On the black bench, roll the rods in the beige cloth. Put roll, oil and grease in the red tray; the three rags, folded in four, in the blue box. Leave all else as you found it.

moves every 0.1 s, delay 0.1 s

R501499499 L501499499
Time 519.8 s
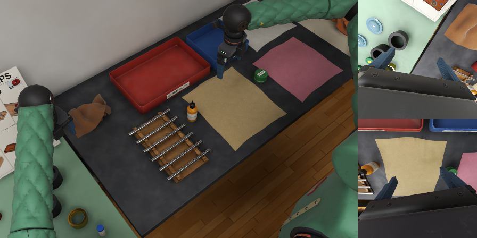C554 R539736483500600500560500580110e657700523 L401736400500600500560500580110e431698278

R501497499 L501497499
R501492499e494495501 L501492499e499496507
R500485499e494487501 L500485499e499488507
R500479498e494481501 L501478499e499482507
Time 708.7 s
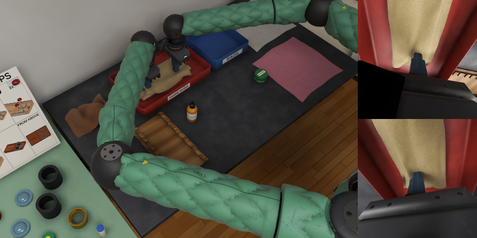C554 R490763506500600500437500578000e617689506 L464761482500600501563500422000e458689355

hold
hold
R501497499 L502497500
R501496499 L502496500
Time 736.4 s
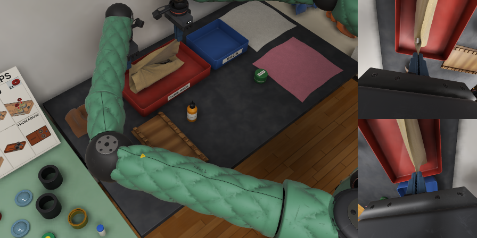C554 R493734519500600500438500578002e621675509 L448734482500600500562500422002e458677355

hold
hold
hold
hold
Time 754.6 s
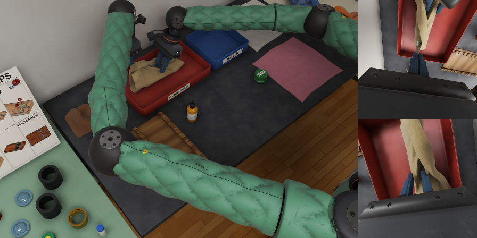C554 R474756500467591473437500578020e620702506 L449734486500600500563500422002e459678359

hold
R501498500500500500497
hold
R502498499500500500497
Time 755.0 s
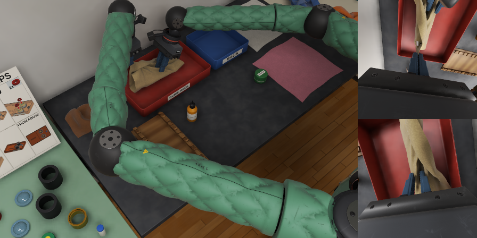C554 R474756500467591473437500578015e620702506 L449734486500600500563500422002e459678359

hold
R502498500500500500497
R501498500
R501498499501500500497
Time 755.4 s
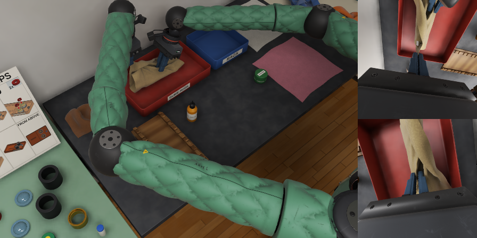C554 R474756500467591473437500578008e620702506 L449734486500600500563500422002e459678359

hold
hold
hold
R501498500500500501497
R501499500
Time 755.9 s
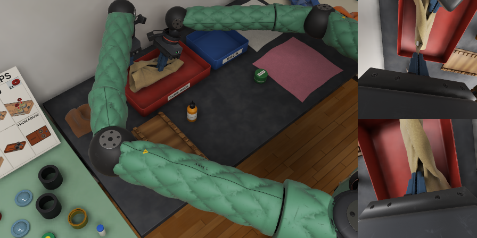C554 R474756500467591474437500578002e620702506 L449734486500600500563500422002e459678359

R501499500
R501498500500500500506
R501498500
Re489502494
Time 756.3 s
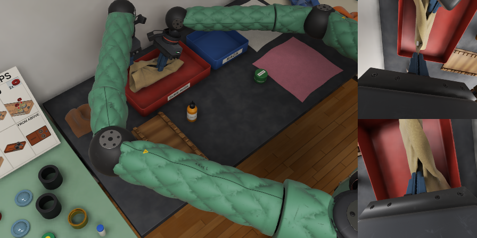C554 R474757500467591474437499578002e620702506 L449734486500600500563500422002e459678359

R501499501
hold
R501499500
hold
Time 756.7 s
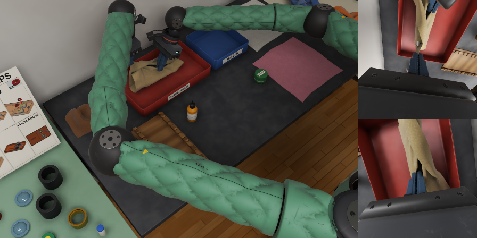C554 R474757501467591474437499578002e619702506 L449734486500600500563500422002e459678359

hold
hold
hold
R501498500500500500490
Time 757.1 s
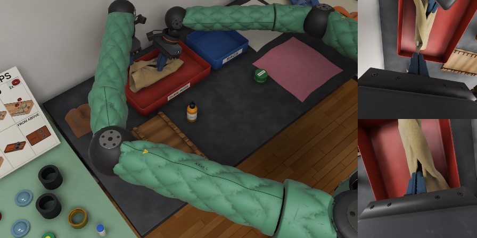C554 R474757501467591474437499578002e619702506 L449734486500600500563500422002e459678359

hold
hold
hold
hold
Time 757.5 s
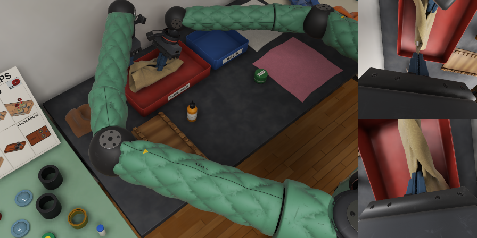C554 R473757501467591474437500578002e619702506 L449734486500600500563500422002e459678359

hold
R503498499 L501498500
L500498501
R504498498 L499498501
R505498497 L498498502
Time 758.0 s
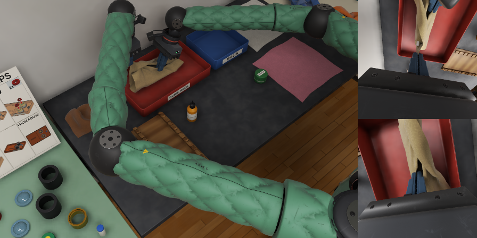C554 R474757501467591474437500578002e620702506 L449734486500600500563500422002e459678359

R506497497 L498499502
R505497497 L499499502
R505498497 L498499502
R505498497 L498499502
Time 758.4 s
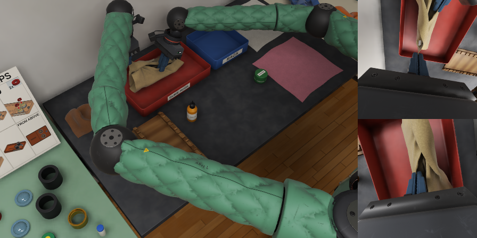C554 R475756500467591474437499578002e622702507 L447734487500600500563500422002e460678360

R506497497 L498499502
R506497497 L499498502
R505498497 L498498502
R505498497 L498499502
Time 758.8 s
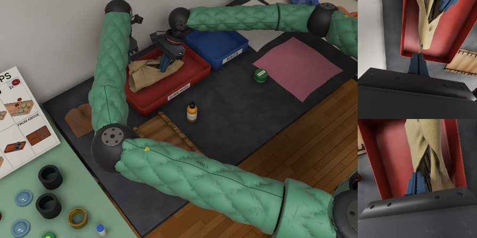C554 R477756498467591474437499578002e623702507 L446735488500600500563500422002e460679361

R506498498 L498499502
R506498498 L498498502
R505498498 L498498501
R505498498 L499498501
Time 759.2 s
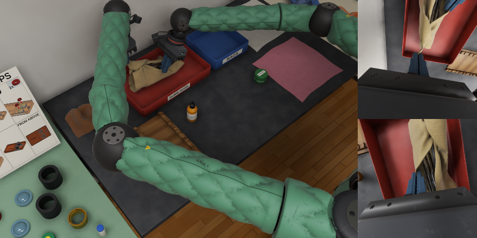C554 R478756498466590474437499578002e625702508 L445736489500600500563500422002e460679362

hold
hold
hold
hold
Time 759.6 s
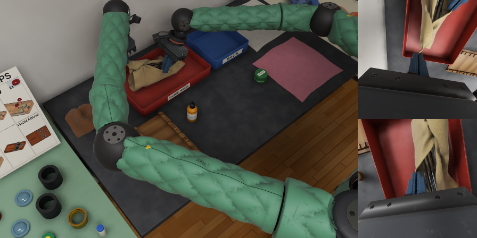C554 R479756497466590474438499578002e625702508 L444736490500600500563499422002e461679363

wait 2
R503499498 L501497499
R503500497
R504501497 L502498499
R504502497e492503496 L503499498
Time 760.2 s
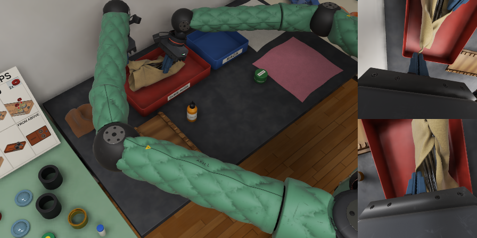C554 R479756497466590474438499578002e625702509 L445736490500600500563499422002e460679363

R504501497 L503499498
R503500497
R503500498
hold
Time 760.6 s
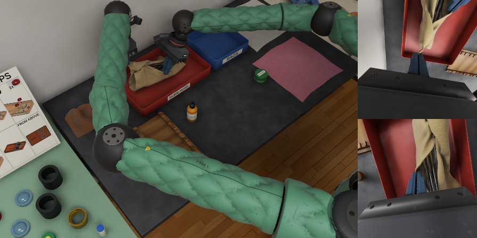C554 R480757496466590474438499578002e626702509 L445737489500600500563500422002e460680362

hold
hold
hold
R502499499500500499518
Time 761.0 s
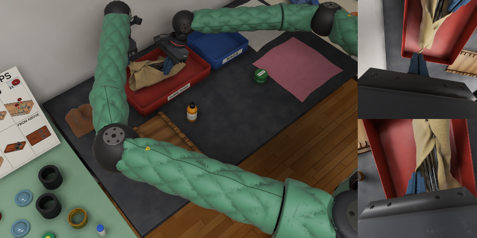C554 R480757496466590474438499578002e626702509 L445737489500600500563499422002e460680362

hold
hold
hold
hold
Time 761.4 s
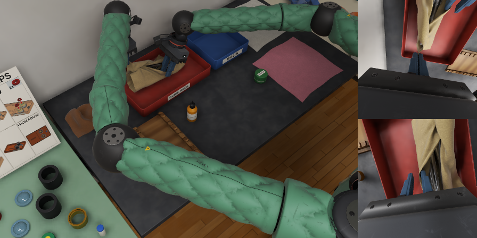C554 R480757496467591474438500578020e626702509 L445737489500600500563500422002e460680362

hold
hold
hold
hold
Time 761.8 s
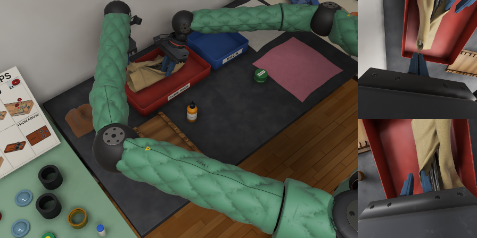C554 R480757496467591474438500578020e626702509 L445737489500600500563500422002e460680362

R502496500
R502493500
R503489501
R503486502500500501500
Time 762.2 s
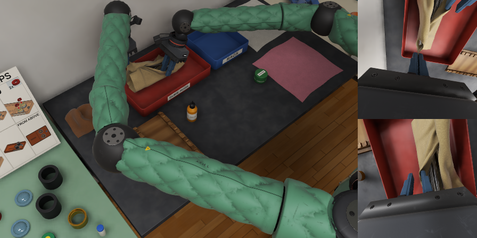C554 R480756496467591474438500578020e626701509 L445737489500600500563500422002e460680362

R501485503503502504500
R498488503506504506500
R496491504509505508500
R495493504511506510500e503496502
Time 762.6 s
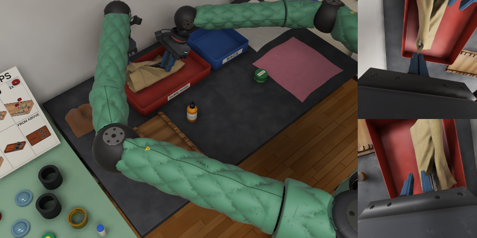C554 R480751497462590479440493580020e628699510 L445737489500600500563500422002e460680362

R494494503512507511500
R495494503511508511500
R495494503511507512500
R495494503512507512500
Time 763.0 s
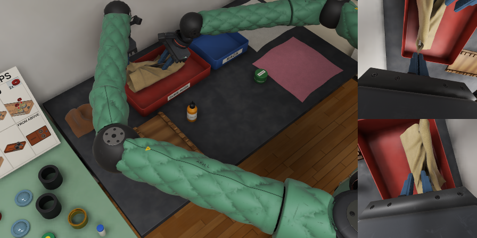C554 R477749499447585499451471582020e632696513 L445737489500600500563500422002e460680362

R494493503512507511500
R495493503511507511500
R497495501508505508500
R499497501505503505500
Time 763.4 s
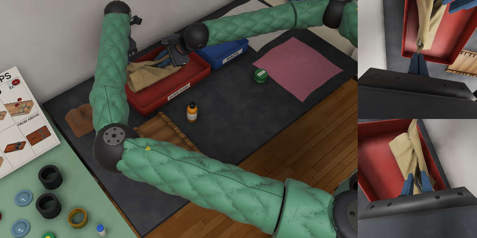C554 R474746500435573519467449580020e635698513 L445737489500600500563500422002e460680362

R500496500
hold
hold
hold
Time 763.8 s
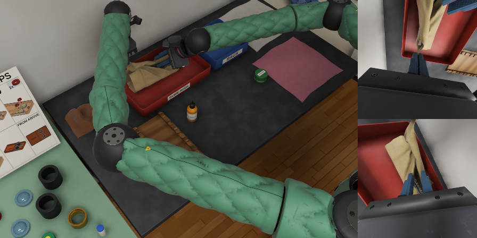C554 R473746500432569524471445578020e635699513 L445737489500600500563500422002e460680362

hold
hold
hold
hold
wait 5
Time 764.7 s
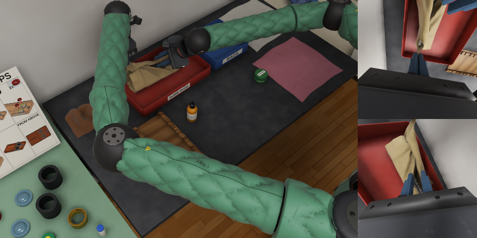C554 R473746500432569524471445578020e635699513 L445737489500600500563500422002e460680362

hold
hold
hold
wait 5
R503500502498498498480
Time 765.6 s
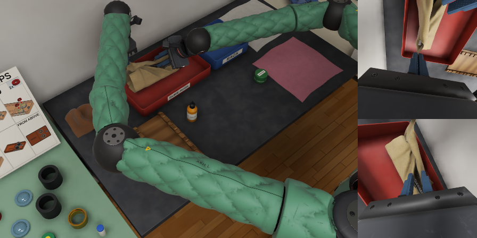C554 R473746500432569524471445578020e635699513 L445737489500600500563500422002e460680362

R504502504496496496500e496495499
R506504507493494494500
R507505508490491492500
R508505509489490491500
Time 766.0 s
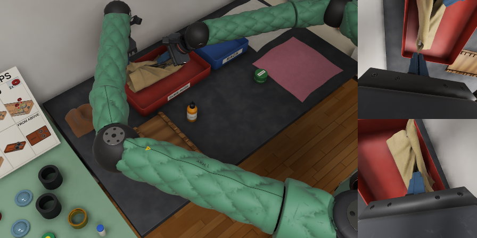C554 R475748503437577510459456580000e635696514 L445737489500600500563500422002e460680362

R507504509489491491500
R508504509490491490500
R508505507490490491500
R506505505491492493500
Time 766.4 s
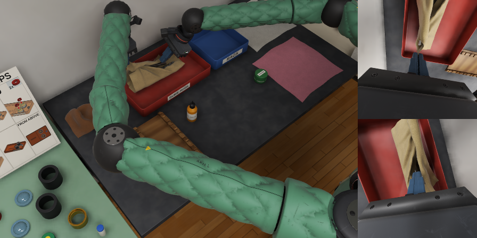C554 R477751507447585492445473579000e634696513 L445737489500600500563500422002e460680362

R504507503494494495500
R501507501497497497500
R500507499
R499507498e487506494
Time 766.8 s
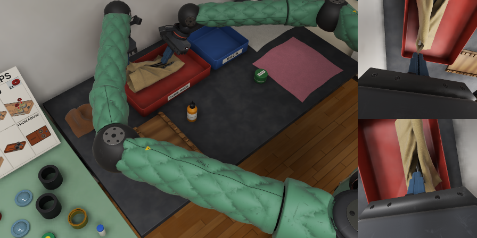C554 R478754508454587481438483576000e631699511 L445737489500600500563500422002e460680362

R499506498500500500500
R498502501
R497501503
R497499504
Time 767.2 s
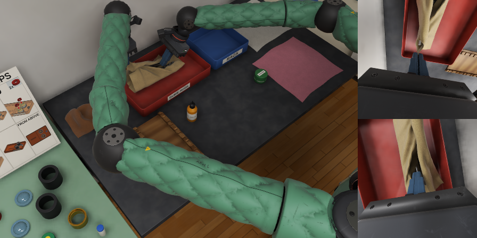C554 R477757508454587481437484576000e629700511 L445737489500600500563500422002e460680362

R497498504
R498498505
R498498505
R499498504
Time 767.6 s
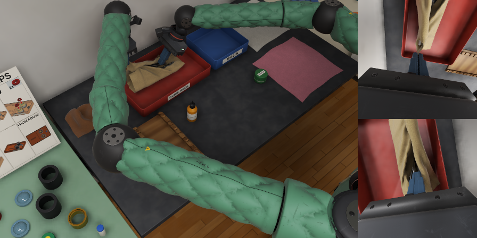C554 R475757510454587481437484576000e627700510 L445737489500600500563500422002e460680362

R499498502
hold
hold
hold
hold
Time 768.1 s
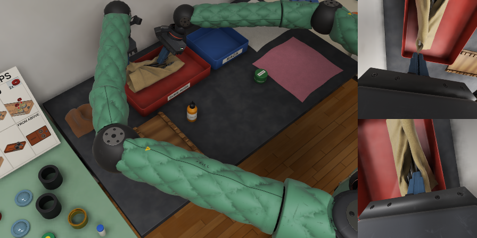C554 R474757511454587481437484576000e626700509 L445737489500600500563500422002e460680362

R502498500500500500522
hold
hold
hold
hold
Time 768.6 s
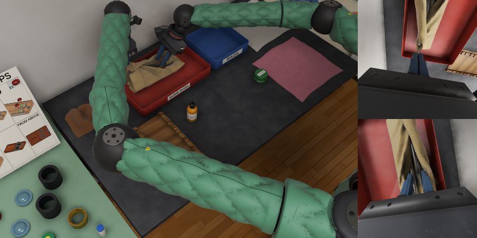C554 R474757511454587481437484576022e626700509 L445737489500600500563500422002e460680362

hold
hold
hold
hold
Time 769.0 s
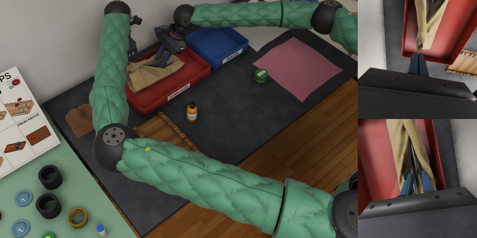C554 R474757511454587481437484576022e626700509 L445737489500600500563500422002e460680362

hold
hold
hold
hold
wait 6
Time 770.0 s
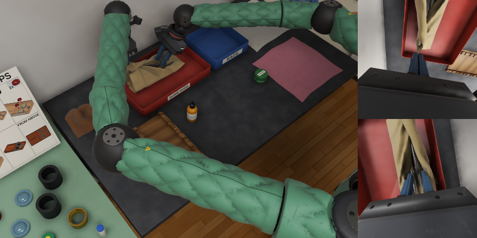C554 R474757511454587481437484576022e626700509 L445737489500600500563500422002e460680362

hold
hold
hold
hold
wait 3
